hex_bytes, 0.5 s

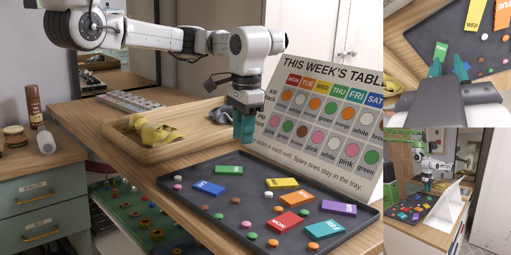R 125 352 908, -1 100 1, 38 1 -93, 30. Base. Camera 464, 0 34 94, 100 0 0

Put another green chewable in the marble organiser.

91AECE8097F6810790AE7800800800
